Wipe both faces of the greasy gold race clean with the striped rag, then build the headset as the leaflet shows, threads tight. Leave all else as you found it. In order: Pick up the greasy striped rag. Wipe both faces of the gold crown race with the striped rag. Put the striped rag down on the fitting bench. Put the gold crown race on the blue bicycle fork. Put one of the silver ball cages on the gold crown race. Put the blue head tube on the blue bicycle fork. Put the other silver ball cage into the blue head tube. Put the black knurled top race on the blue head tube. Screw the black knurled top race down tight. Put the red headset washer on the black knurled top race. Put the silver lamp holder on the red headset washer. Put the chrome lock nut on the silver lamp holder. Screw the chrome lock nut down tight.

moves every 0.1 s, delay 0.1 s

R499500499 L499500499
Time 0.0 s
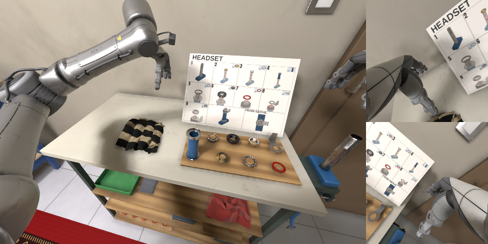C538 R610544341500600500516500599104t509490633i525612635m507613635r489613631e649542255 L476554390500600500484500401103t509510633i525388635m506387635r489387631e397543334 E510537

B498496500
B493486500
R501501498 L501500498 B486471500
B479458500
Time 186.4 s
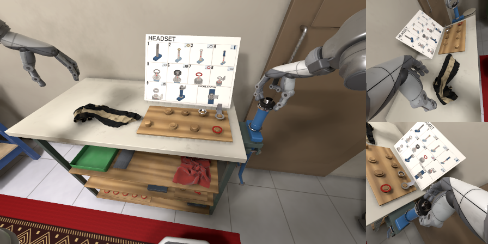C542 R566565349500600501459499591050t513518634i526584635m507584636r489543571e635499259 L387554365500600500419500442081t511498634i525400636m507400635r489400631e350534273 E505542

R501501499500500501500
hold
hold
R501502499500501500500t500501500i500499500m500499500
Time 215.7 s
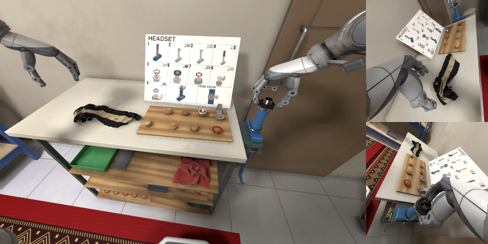C542 R567565349501600500406501535050t513517634i525584636m506583636r489543571e636508269 L387554365500600500419500442081t511498634i525400636m507400635r489400631e350534272 E505542

R498500498499451502500
R499500499499470501500
hold
R500501498
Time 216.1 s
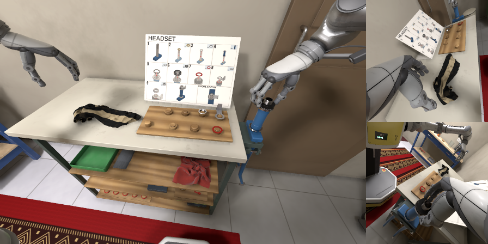C542 R566565349500600501400500490050t513517634i525584636m506583636r489543571e633511278 L387554365500600500419500442081t511498634i525400636m507400635r489400631e350534272 E505542

hold
hold
hold
R500501499
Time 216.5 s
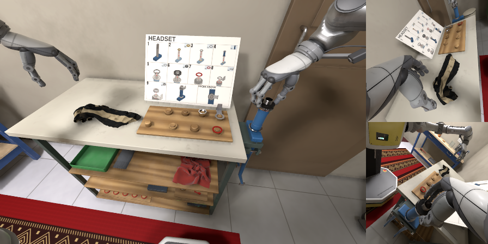C542 R566565349500600500400500490050t513517634i525584636m506583636r489543571e633512279 L387554365500600500419500442081t511498634i525400636m507400635r489400631e350534272 E505542

R500501499
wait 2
R500501500t500503500i500497500m500497500
R500501500500502500500t501505500i500494500m500494500
R500501499500506500500
R500500498500513500500t500499500i500494500m500494500e503494489
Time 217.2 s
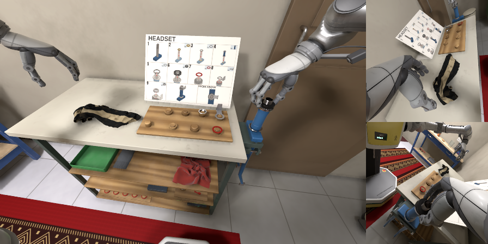C542 R566565349500600500400500492044t514520634i525580636m506579636r489543571e633512279 L387554365500600500419500442081t511498634i525400636m507400635r489400631e350534272 E505542

R501500498500531500500t500499500i500499500m500494500
R502501499501548500500m500497500
R502501498501553500500t501512498i499493498m500495497r500500499e509488462
R502501498501551500500t502524495i499487497m500489495r500500497
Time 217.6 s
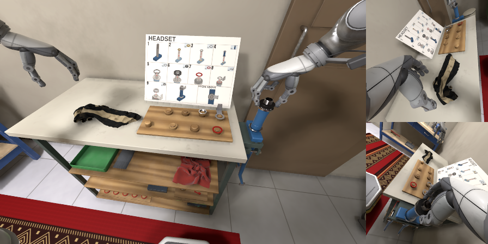C542 R566565349501600499412501548042t514520634i526579636m506577636r489543571e637507267 L387554365500600500419500442081t511498634i525400636m507400635r489400631e350534273 E505542

R501500498501549500500t503532491i498482495m500484493e501488478
R500500498501548500500t502530492i498483496r500500497
R500500497501549500500t503531491i498483496r500500497
R500500497501554500500t503531491m499484495r500500497
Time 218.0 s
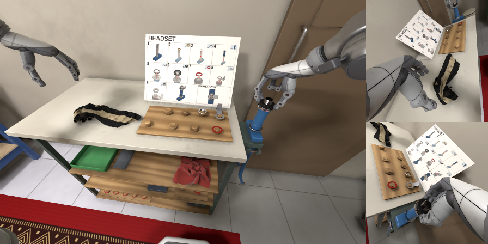C542 R567565349500600498461502592039t514522634i527576635m508576635r489544567e637504261 L387554365500600500419500442081t511498634i525400636m507400635r489400631e350534272 E505542

R500500498501556500500t503531491r500500497e483484521
R499500498502546499500t503531491r500501497
R499500498501532499500t503531491r500501497
R502501499500523499500t503531491i496485496r500501497
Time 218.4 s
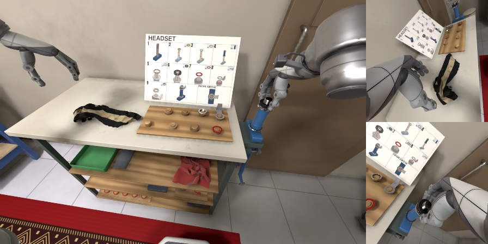C542 R566565349500600500522500598038t514522634i528575635m507578636r489544564e631498268 L387554365500600500419500442081t511498634i525400636m507400635r489400631e350534272 E505542

R502501499500499500500t503531491m499482493r500501497
Rt503532491
Rt503532491m499483494r500501499
Rt503531491i497484496r500501499
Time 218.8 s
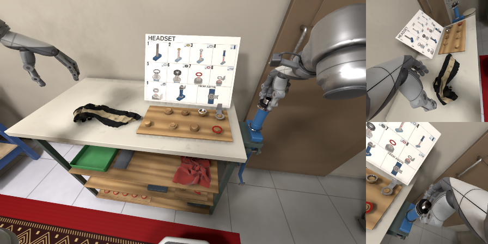C542 R566565349499600500521500598039t514522634i527576635m507576635r489545561e631499268 L387554365500600500419500442081t511498634i525400636m507400635r489400631e350534273 E505542

Rt503531491
Rt503531491
R500501498500504500500t503531491
R500501498500508500500t503531491
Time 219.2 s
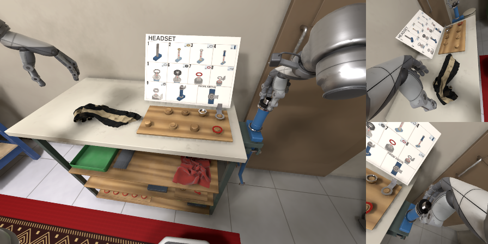C542 R566565349500600500522500598039t514522634i526576635m507576636r489546560e631499268 L387554365500600500419500442081t511498634i525400636m507400635r489400631e350534273 E505542

R500501498500511500500t503531491
R500501498500513500500t503531491
R500501499500499500500t503532491
Rt503532491
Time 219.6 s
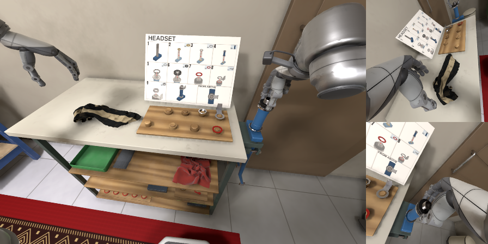C542 R566565349499600500534500594039t514522634i527576635m507578636r489546560e629497271 L387554365500600500419500442081t511498634i525400636m507400635r489400631e350534273 E505542

Rt503532491
R501501499t503531491
Rt503532491
Rt503526493i498487497m500486495
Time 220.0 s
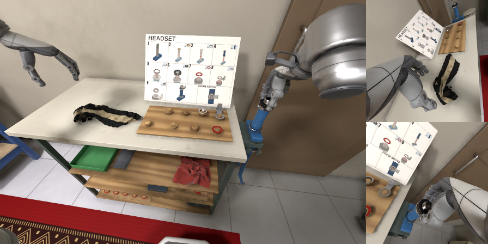C542 R566565349500600500528500596039t514522634i526576635m507577636r489546560e630498270 L387554365500600500419500442081t511498634i525400636m507400635r489400631e350534273 E505542

Rt501510498i499495499m500494498
Rt500499500i500501500m499500500
Rm500501500
Ri500501500m500501500
Rt500500499i500501500m500501500
Rt500498500i500502500m500502500
Rt499495500i499507500m500506500r500499503
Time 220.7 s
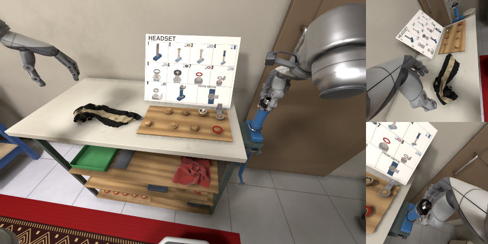C542 R566565349500600500529500596044t513519634i527579636m507580636r489546560e630498270 L387554365500600500419500442081t511498634i525400636m507400635r489400631e350534273 E505542

Rt499494500i499508500m500508499r500499506
Rt499497500m500506499r500499506
Rr500499506
Rt500501500r500499505
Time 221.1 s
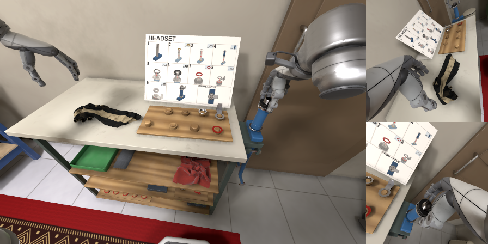C542 R566565349500600500529500596057t513514634i526587636m507587635r489545567e630498270 L387554365500600500419500442081t511498634i525400636m507400635r489400631e350534273 E505542

Rr500499504
Rr500499503
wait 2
Rm500499500
hold
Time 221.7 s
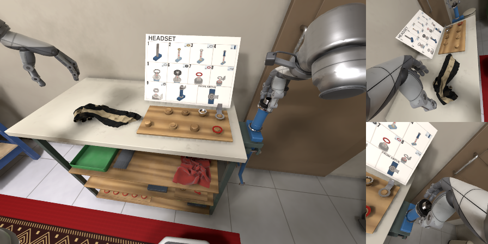C542 R566565349500600500529500596056t513515634i526587636m507587635r489543571e630498270 L387554365500600500419500442081t511498634i525400636m507400635r489400631e350534273 E505542

R501500498
hold
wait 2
R501499499
R501495499
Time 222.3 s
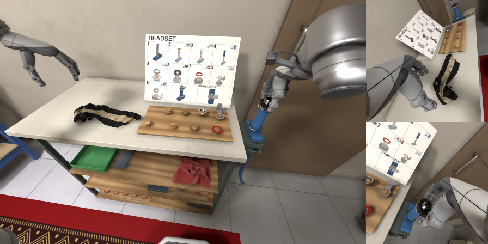C542 R566565349500600500529500596056t513515634i526587636m507586635r489543571e630498270 L387554365500600500419500442081t511498634i525400636m507400635r489400631e350534273 E505542

R500487499
R500479499
R500470499
R501465499e495487491
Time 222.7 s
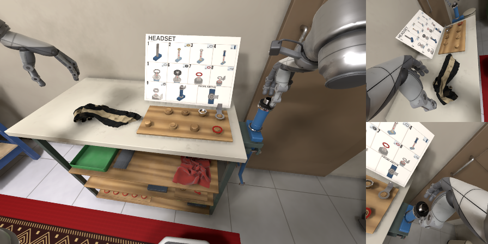C542 R566557349499600500529500596056t513515634i526587636m507586635r489543571e630496267 L387554365500600500419500442081t511498634i525400636m507400635r489400631e350534273 E505542

R501468499e494487492
R500476499
R500488499
hold
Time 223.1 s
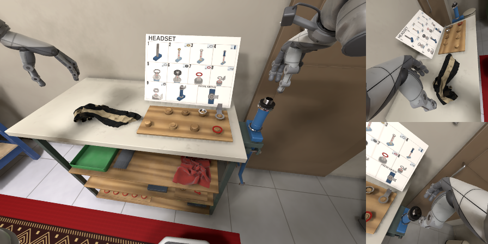C542 R566546349499600500529500596056t513515634i526587636m507586635r489543571e629493265 L387554365500600500419500442081t511498634i525400636m507400635r489400631e350534273 E505542

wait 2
Rt500498501i499504501m500495498
Rt498490501i496512501m499481488
Rt497482501i494520500m499467469
Rt497479499i494520498m500467455
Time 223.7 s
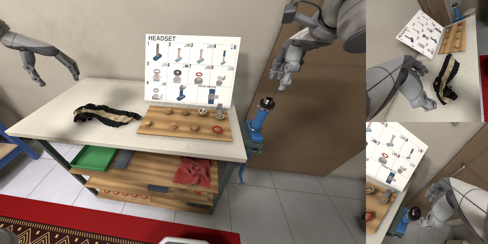C542 R566546349500600500529500596058t512512635i524592637m506579632r489543571e628492265 L387554365500600500419500442081t511498634i525400636m507400635r489400631e350534273 E505542

Rt498485498i494513498m501483462
Rm501494477
Rm500499491
Rm500499496
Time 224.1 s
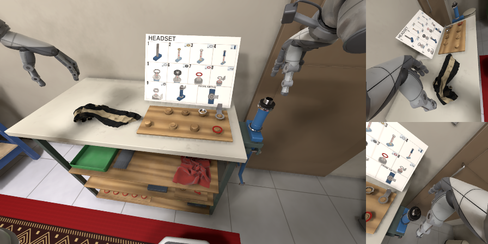C542 R566546349500600500529500596073t509491633i517611635m506548585r489543571e628492265 L387554365500600500419500442081t511498634i525400636m507400635r489400631e350534273 E505542

R500501499500499500500t501502501i500498501
R496501498500497500500t501506501i500494501
R491501498500495500500t502509501i500491501
R486502497500492500500t502509500i500490500
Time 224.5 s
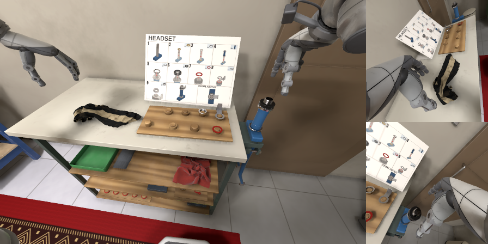C542 R565546348500600500526500597067t509493634i516606636m506547581r489543571e628492265 L387554365500600500419500442081t511498634i525400636m507400635r489400631e350534273 E505542

R481503497501489500500i500490500
R476504496501487500500i500490496
R473505496500485500500t501502498i500490493
R470509495500483500500t501506499i500490490e493497510
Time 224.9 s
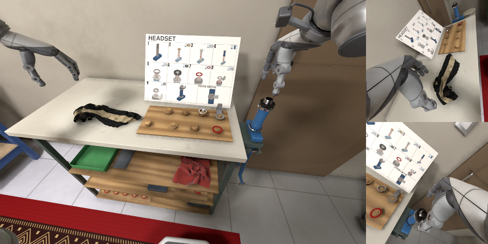C542 R558547348500600500513500599053t511502634i517594635m506547581r489543571e627492267 L387554365500600500419500442081t511498634i525400636m507400635r489400631e350534273 E505542

R469514495500483501500t502509496i500495494e493498512
R470520495500484501500t502510493i500496495
R473525496500485501500t503510490i500497497
R477530497500487501500t502508495i500498499
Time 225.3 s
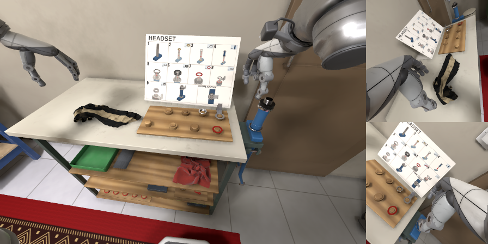C542 R544554346500600500487500599036t513513629i517584625m506547581r489543571e623492274 L387554365500600500419500442081t511498634i525400636m507400635r489400631e350534273 E505542

R480533497500488501500t500509500i501491497m500500498r500500498
R483534497500490501500t500499500i500499500m500500499r501500500
R485533497500491501500t500500498e496511519
R487530497500492501500i499505501m500500501r500500501
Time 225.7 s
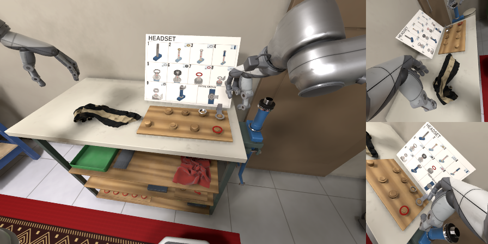C542 R536565345500600500473500596026t514520626i517577623m506547579r489543570e622496281 L387554365500600500419500442081t511498634i525400636m507400635r489400631e350534273 E505542

R488527497500493500500t500501497
R491523497500495500500i500501500
R493519498500496501500
R494514498501496501500
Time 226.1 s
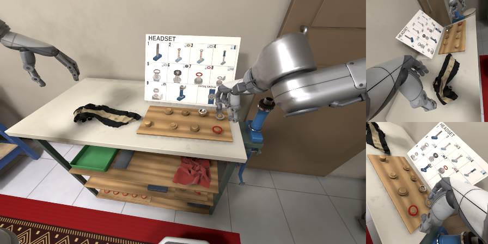C542 R531577344500600500463500593029t515519622i516582624m506547580r489543571e620501289 L387554365500600500419500442081t511498634i525400636m507400635r489400631e350534272 E505542

R496510498
R498506499
hold
hold
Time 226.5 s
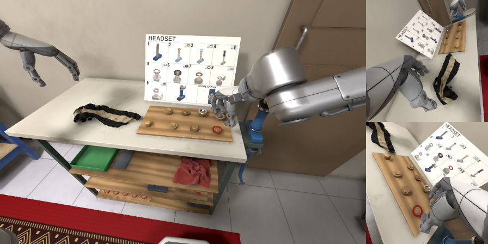C542 R529580344500600501460499592029t515519622i517582624m506547580r489543571e620503291 L387554365500600500419500442081t511498634i525400636m507400635r489400631e350534272 E505542

hold
R501508499500499500500
R501516499
R501523499
R501525498e498515511
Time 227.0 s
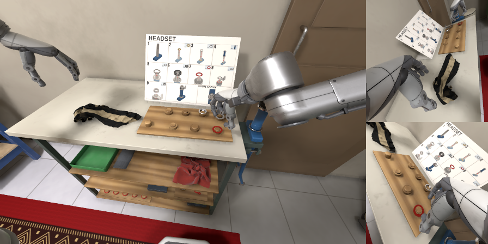C542 R529584344500600500460500591029t515519622i517582624m506547580r489543571e621507293 L387554365500600500419500442081t511498634i525400636m507400635r489400631e350534273 E505542

R500523498e499512510
R500517499
R501510499
hold
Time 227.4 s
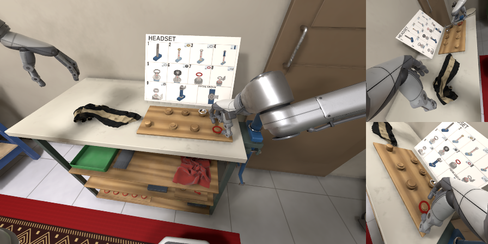C542 R529592344500600500459500591029t515519622i517582624m506547580r489543571e620511296 L387554365500600500419500442081t511498634i525400636m507400635r489400631e350534272 E505542

hold
hold
Rt500503500i500497500
Rt500504500i500496500
Ri501495500
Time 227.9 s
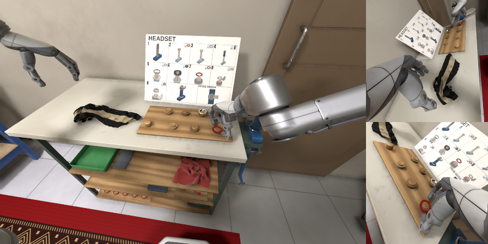C542 R529593344500600500459500591027t515521622i517581624m506547580r489543571e620512296 L387554365500600500419500442081t511498634i525400636m507400635r489400631e350534272 E505542

Rt501503500i501495500
Rt501504500i501495500
Ri500495500
Rt500504500i500495500
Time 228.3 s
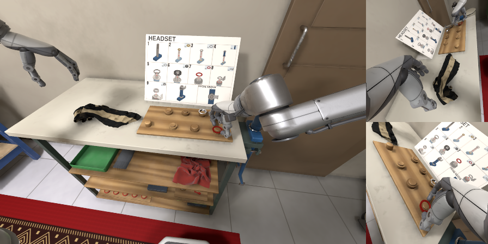C542 R529593344500600500459500591020t516525622i518575624m506547580r489543571e620512296 L387554365500600500419500442081t511498634i525400636m507400635r489400631e350534272 E505542

Rt500504500i500495500
Rt501504500i501495500
Rt500502500i500497499
Rt500505498i501494497m500500498r500501498
